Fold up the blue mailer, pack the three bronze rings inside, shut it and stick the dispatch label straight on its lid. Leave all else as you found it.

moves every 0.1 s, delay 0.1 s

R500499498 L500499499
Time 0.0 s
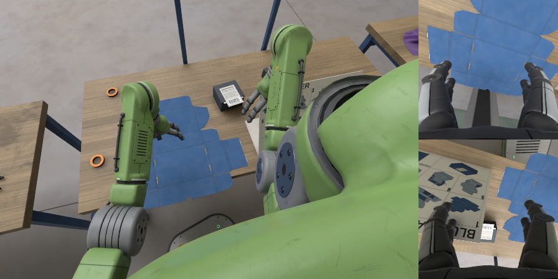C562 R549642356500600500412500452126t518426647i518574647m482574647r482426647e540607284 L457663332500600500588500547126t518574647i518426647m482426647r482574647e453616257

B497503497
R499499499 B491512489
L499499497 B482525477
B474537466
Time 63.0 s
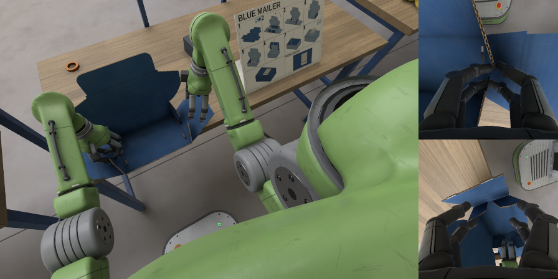C562 R492631355479598501506502400081t518463647i518560647m482550647r482471647e529603288 L419659320518598496412514455005t519520647i518499637m482492643r482506642e438608252

R538507533477533515500t500508500i500499500m500499500r500501500
R526514521471533515500t500511497i500477500m500478498r500519494e517487531
R518517512468532515500t500502500i500498500m500498500r500501500 L500501499
R515519505466529515500t500502501i500497500m500497500
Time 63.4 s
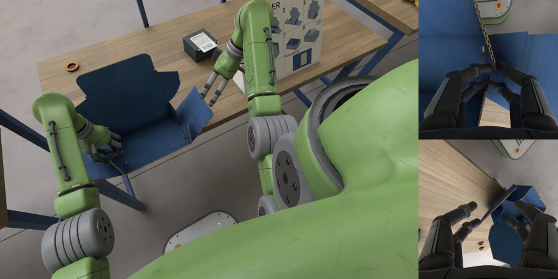C562 R505636367452585479461458418056t518476645i518548647m482539646r482483644e537596304 L419660320518598496412514455005t519520647i518499637m482492643r482506642e438609252

R515524501465526516500i500498499m500498500e519500525
R513537498466521518500t500501500i500489499m500488500e520518525 Le499500501
R508551495468516520500i500488500m500488500
R496547491471511519500i500488500m500488500
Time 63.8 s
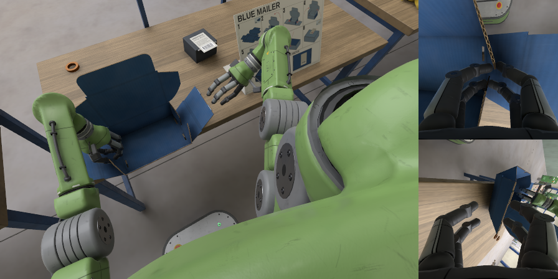C562 R509648367425554463459417463052t518475647i518543646m482533647r482476647e545599315 L419659320518598496412514455005t519520647i518499637m482492643r482506642e438608252

R484532489476507516500i500488500m500495500 L501501499501500500500
R480513489485503511500i500488500m500495500 L506503500509500505500
R482498489494501506500t500501500i500491500m500498500r500501500 L511505501518499511500
R482489488499501504500t500512496i500485496m500482495r500517494 L513506500523499514500
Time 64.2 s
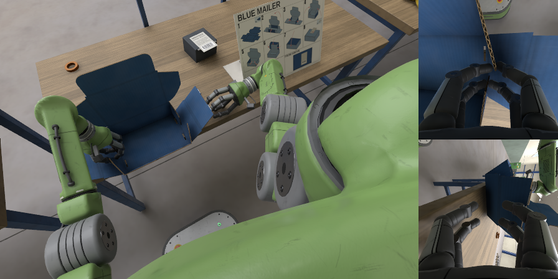C563 R502655362415530457473405487038t518475646i518530646m482527647r482476647e546604319 L421660320510599508411513456005t519520648i518500637m482492643r482506642e442613244

R479488486499501504500t500499500i500499500m500498500r500499500e495502492 L512506500522499514500e521533457
R475491486497500506500t500499500i500498500m500498500r500499500 L511508500520500512500i500509496
R472496486496500507500t500493502i500502502m500507502r500491502 L509509501517500511500
R473500486496500508500r500495501 L506511501512499508500t500502501i500507496
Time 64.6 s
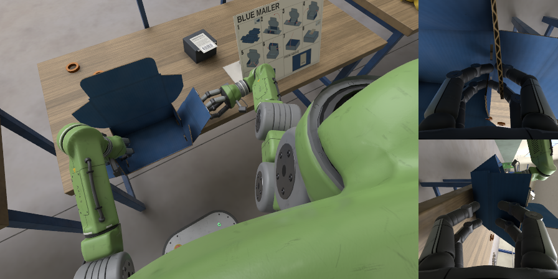C562 R492653358413522456480402491032t518477646i518525646m482522646r482478646e541606316 L424664323493593535409509459000t518518647i518505635m482492643r482506642e448625229

R476499488497500507500 L504510500508499506500
R479500489497500507500 L503511500504500503500
R480501490497500506500 L503512500502500501500t500502501
R481502491497500505500
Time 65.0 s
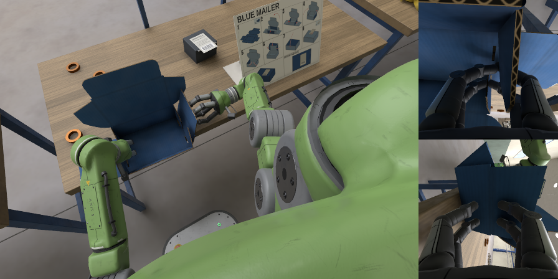C562 R483653354411511456490401495034t518475646i518525647m482524646r482475647e538609314 L425664324486590541410505458000t518518646i518507633m482492643r482507642e450627225

R483502493498500504500 L502512500502501499500
R486502494501500499500m500501501 L501512500504503494500
R489500495504500493500 L500511500506506490500
R490501495506500488500 L500511500507507487500
